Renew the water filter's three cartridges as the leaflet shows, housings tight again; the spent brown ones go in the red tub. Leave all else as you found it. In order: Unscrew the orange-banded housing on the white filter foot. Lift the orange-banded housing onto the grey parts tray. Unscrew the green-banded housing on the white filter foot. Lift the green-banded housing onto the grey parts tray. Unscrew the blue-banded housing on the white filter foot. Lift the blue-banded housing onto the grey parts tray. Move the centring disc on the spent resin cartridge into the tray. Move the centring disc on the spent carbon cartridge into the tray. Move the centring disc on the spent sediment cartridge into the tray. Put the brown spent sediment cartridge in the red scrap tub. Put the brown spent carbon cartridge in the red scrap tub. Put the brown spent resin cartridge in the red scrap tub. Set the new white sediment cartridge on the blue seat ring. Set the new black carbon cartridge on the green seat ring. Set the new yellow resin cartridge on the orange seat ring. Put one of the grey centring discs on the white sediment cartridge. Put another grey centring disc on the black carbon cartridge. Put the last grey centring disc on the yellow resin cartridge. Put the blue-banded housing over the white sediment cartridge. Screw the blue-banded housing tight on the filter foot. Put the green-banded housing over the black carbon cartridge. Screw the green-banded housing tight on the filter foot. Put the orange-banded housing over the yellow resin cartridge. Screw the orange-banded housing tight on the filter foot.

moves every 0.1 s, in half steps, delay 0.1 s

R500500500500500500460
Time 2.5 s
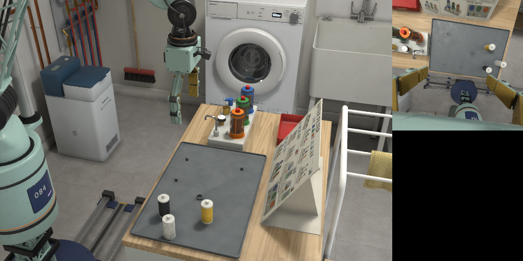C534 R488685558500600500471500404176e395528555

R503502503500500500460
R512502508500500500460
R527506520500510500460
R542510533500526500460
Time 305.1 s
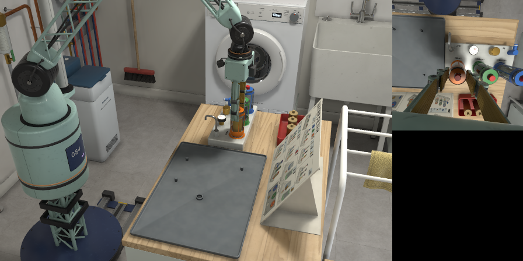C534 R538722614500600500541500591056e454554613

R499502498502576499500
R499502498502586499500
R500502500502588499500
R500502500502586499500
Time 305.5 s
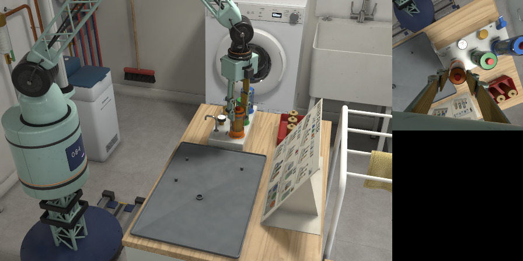C534 R538722614500600500582500557056e454554614

R499502498502586499500
R499502498502586499500
R497502499502588499500
R497502499500588500500
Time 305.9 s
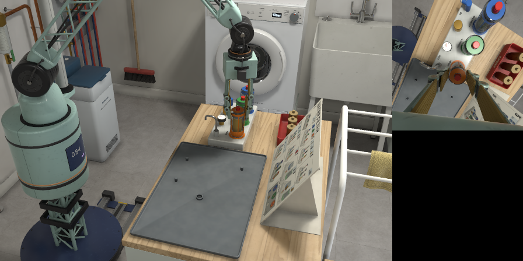C534 R538722614500600500600500499056e454554613

R497502499500586500500
R497502499500586500500
R497502499500586500500
R497502499500586500500
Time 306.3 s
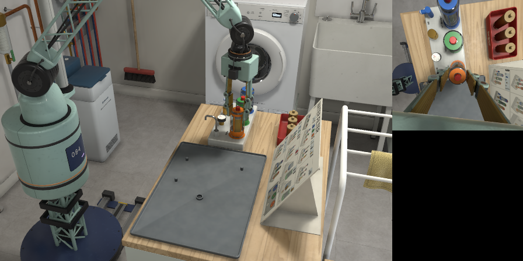C534 R538722614500600500581500441056e454554613

R497502499500586500500
R497502499500588500500
R497502499500588500500
R497502499500586500500
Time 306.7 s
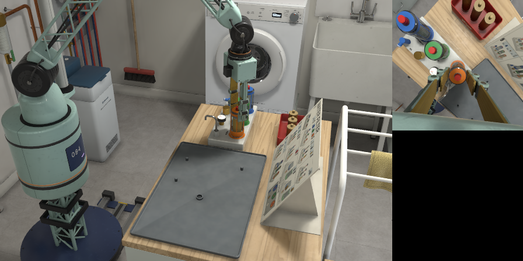C534 R538723614500600500531500405056e454554613

R498502501500586500500
R498502501500586500500
R498502501500586500500
R498502501500586500500
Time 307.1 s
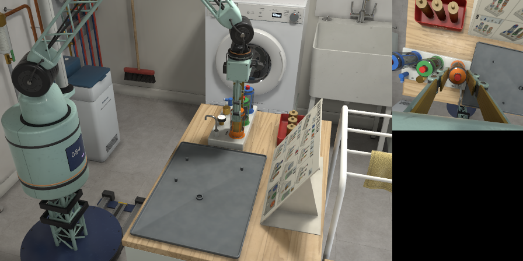C534 R538723614500600500470500404056e454554614

R498502501502588499500
R498502501502588499500
R498502501502586499500
R498502501502586499500
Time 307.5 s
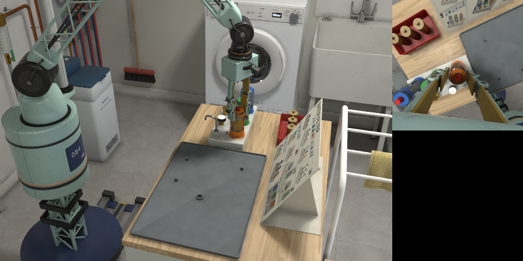C534 R538723614500600499420500440056e454554614

R498502501502586499500
R498502501502586499500
R498502501502586499500
R498502501502586499500
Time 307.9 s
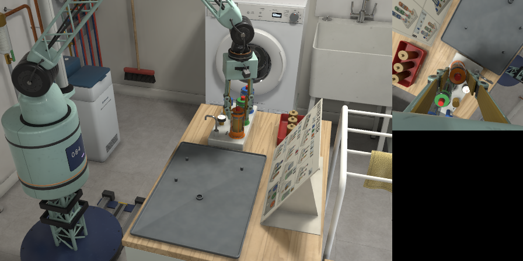C534 R538723614500600499400500497056e455555614

R498502501502586499500
R498502501502586499500
R498502501502588499500
R500502500502588499500
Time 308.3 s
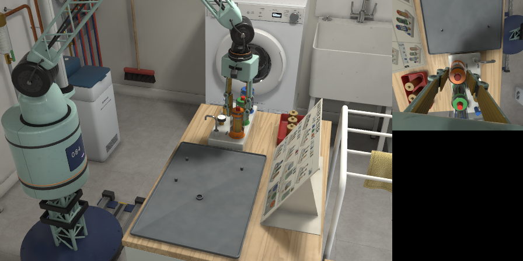C534 R538723614500600500417500556056e455555613

R500502500500584500500
R500502500500570500500
R500502500500550500500
R500502500500526500500
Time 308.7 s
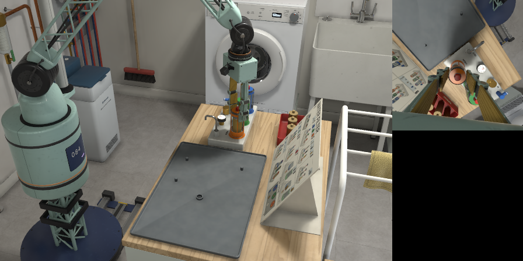C534 R538723614500600500458500591056e455554613

R500502500500510500500
hold
hold
R500500500
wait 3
R500500500500498500511
R500502500500494500500
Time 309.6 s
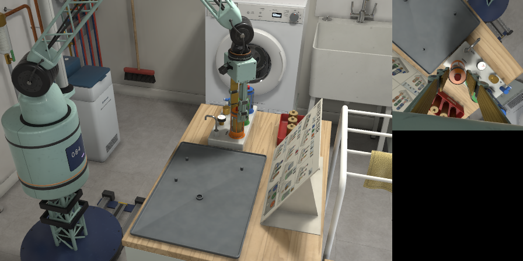C534 R538723614500600500465500594056e455554613

R500500500500482500500
R500498500500464500500
R500498500500444500500
R500500500500426500500
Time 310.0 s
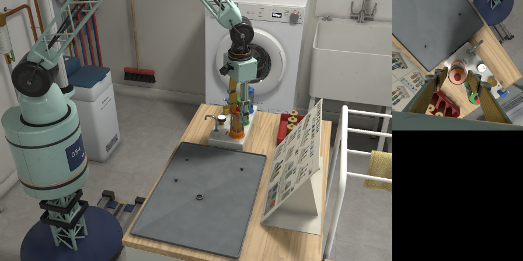C534 R538723614500600500453500588068e454554613

R500500500500418500500
R500500500500418500500
R500500500500418500500
R500502500500418500500
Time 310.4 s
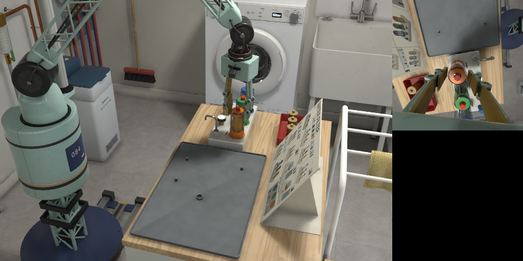C534 R538723614500600500414500550068e454554613

R500500500500418500500
R500500500500418500500
R500500500500418500500
R500500500499418498500
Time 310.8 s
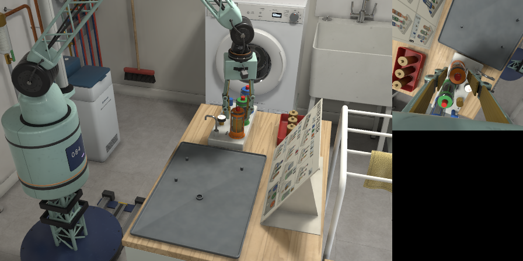C534 R538723614500600500400500493068e455555613

R500500500499418498500
R500500500500418500500
R500500500498418501500
R500500500498418501500
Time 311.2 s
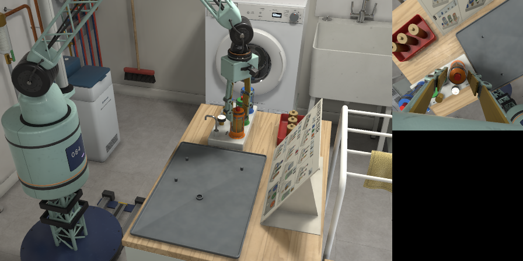C534 R538723614500600500422500438068e454554613

R500498500500418500500
R500500500500418500500
R500500500500418500500
R500500500500418500500
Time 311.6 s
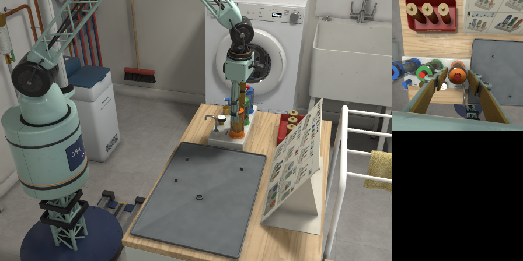C534 R538723614500600500470500405068e454554613

R499500498500418500500
R500500500500418500500
R500500500500418500500
R500500500500418500500
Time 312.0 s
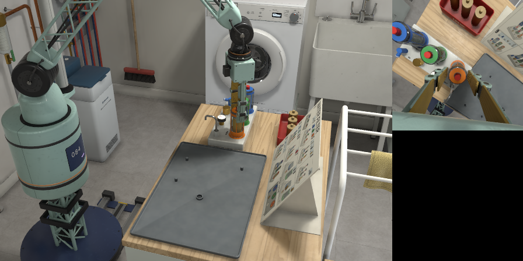C534 R538723614500600500529500404068e454554613

R500500500500418500500
R500500500499418498500
R500500500499418498500
R500500500498418501500
